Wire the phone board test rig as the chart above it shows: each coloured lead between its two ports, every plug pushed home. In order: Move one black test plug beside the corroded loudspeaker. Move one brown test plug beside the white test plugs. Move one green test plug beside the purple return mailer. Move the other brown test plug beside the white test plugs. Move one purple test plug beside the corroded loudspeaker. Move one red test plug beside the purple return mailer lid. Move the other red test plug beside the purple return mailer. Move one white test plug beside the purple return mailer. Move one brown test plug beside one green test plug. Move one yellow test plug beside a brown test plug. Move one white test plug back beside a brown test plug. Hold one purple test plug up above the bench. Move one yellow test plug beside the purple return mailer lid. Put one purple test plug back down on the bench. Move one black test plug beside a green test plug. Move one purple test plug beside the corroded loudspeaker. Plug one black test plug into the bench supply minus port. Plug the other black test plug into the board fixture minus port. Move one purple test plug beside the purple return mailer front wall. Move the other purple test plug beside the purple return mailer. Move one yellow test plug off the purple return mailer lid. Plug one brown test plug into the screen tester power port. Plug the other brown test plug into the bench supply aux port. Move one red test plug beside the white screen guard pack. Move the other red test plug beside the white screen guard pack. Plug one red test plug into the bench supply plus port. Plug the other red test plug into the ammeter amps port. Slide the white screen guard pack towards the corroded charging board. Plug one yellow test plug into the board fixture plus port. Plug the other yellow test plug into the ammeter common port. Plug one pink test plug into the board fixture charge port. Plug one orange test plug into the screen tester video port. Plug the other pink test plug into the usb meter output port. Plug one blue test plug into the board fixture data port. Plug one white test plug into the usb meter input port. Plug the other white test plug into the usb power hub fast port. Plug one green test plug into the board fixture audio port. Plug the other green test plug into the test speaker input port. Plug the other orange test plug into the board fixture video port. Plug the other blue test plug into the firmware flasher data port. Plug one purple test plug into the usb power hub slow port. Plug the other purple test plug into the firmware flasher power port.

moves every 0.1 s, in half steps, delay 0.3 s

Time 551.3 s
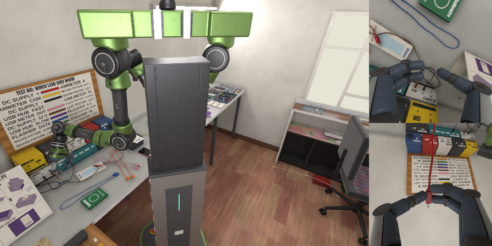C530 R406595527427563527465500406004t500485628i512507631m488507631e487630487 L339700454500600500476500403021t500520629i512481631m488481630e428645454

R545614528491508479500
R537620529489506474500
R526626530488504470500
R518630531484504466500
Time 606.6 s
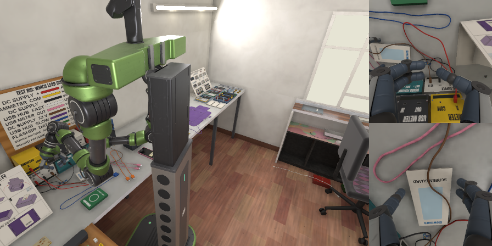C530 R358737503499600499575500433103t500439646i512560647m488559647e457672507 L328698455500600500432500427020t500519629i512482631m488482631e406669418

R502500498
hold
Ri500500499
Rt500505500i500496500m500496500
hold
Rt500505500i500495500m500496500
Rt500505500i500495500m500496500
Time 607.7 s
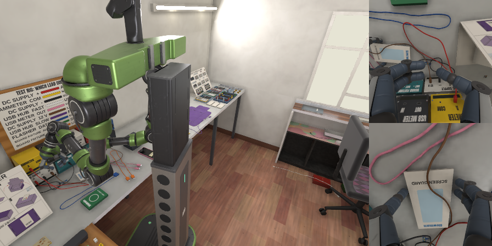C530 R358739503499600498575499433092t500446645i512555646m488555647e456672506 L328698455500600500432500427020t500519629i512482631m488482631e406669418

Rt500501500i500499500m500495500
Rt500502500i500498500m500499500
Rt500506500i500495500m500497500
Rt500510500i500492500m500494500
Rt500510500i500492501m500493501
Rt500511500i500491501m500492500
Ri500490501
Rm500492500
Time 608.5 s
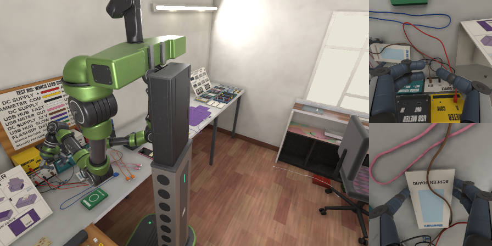C530 R358739503499600498575500433083t500451645i512551646m488551646e456672506 L328698455500600500432500427020t500519629i512482631m488482631e406669418

hold
hold
hold
hold
R500500502
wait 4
R498500488500498502500
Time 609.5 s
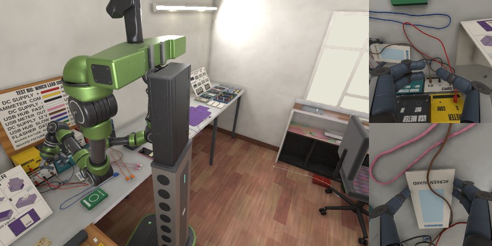C530 R358739503499600498575499433083t500451645i512551646m488551647e456672506 L328698455500600500432500427020t500519629i512482631m488482631e406669418

R495500475500496502500
R490500464500494502500
R489502462500494500500
R489502460500494500500
R489500460500494500500
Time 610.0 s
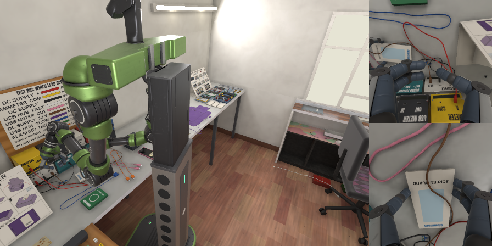C530 R357739501499600498575500434082t500451645i512551646m488551647e456672506 L328698455500600500432500427020t500519629i512482631m488482631e406669418

R489500460500494502500
R489500460500494502500
R489500460500494502500
R489500458500494502500
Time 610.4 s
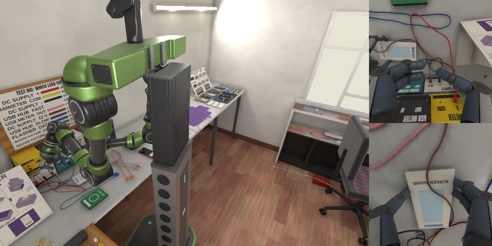C530 R355739495500600498578499437082t500451645i512551646m488550647e453672505 L328698455500600500432500427020t500519629i512482631m488482631e406669418

R489500460500494500500
R491502463500494500500
R493500475
hold
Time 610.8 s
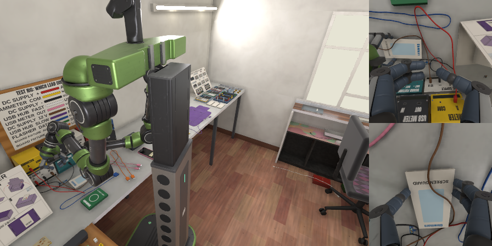C530 R353739489499600498580500440082t500451645i512551646m488550647e450672504 L328698455500600500432500427020t500519629i512482631m488482631e406669418

R501500494
hold
hold
hold
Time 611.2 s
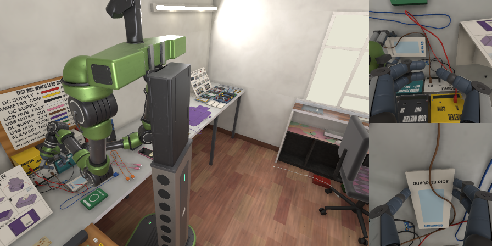C530 R352739485500600498581499442082t500451645i512551646m488550647e448671503 L328698455500600500432500427020t500519629i512482631m488482631e406669418

hold
Rt500505500i500496500m500496500
Rt500501500i500500501m500500501
Rt500498500i500502500m500502500
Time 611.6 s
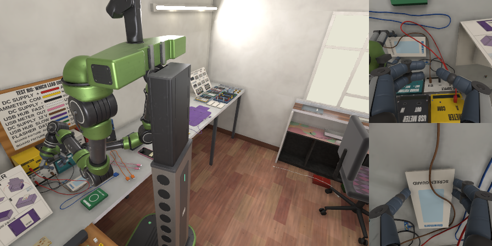C530 R352739485500600498581499442082t500451645i512551646m488550647e448671503 L328698455500600500432500427020t500519629i512482631m488482631e406669418

Rt500497500i500503500m500503500
Rt500496500i500504500m500504500
Rt500491500i500508500m500507500
Rt500491500i500511500m500507500
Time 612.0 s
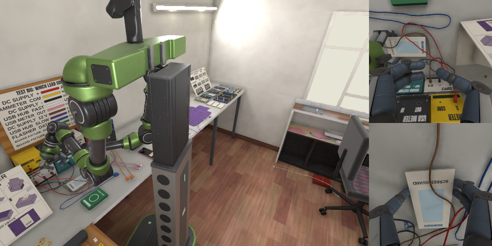C530 R352739485500600498581499442086t500449645i512552647m488552647e448671503 L328698455500600500432500427020t500519629i512482631m488482631e406669418

Ri500511499
Ri500508499
Ri500501500
Ri500496500
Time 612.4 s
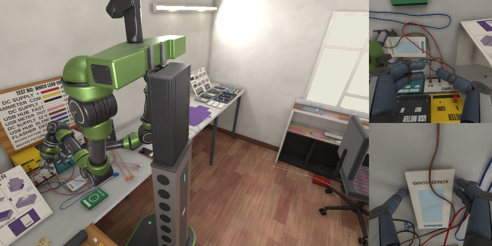C530 R352739485500600498581499442102t500440645i512561647m488559647e448671503 L328698455500600500432500427020t500519629i512482631m488482631e406669418

hold
Ri500496500
hold
hold
R502484500
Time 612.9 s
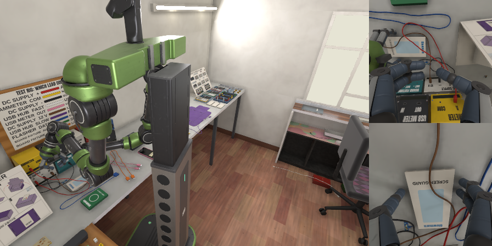C530 R352739485499600498581499442104t500439645i512561646m488560647e448671503 L328698455500600500432500427020t500519629i512482631m488482631e406669418

R502466500
R500444500
R500426500
R500416500
R502410500
